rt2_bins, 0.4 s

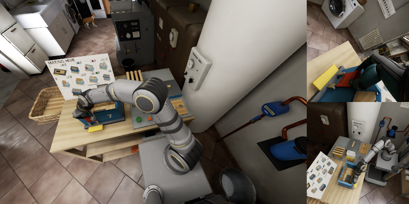R 378 454 143, 21 0 -98, 0 100 0, 15, tips 13 19 104, 12 56 105, 6 38 53. Base. Camera 10 142 695, 56 -14 -81, -24 -97 0

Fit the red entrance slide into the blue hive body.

0 128 128 109 128 128 128 255 128 128 128 128 128 128 128 128 128 128 128 128
